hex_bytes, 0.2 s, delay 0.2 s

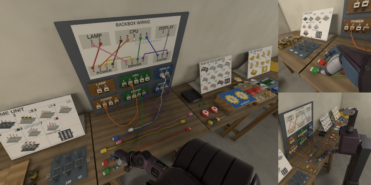R -146 694 181, -61 71 -36, -57 -7 82, 17, tips 13 18 104, 13 60 105, 5 36 62, -8 34 55, -18 33 50. Base. Head -40 43. Camera 1628, 0 68 73, 100 0 0

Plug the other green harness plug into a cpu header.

7F07FD805800800800C9E800800800800800800800800800800800800800800800800800800800800
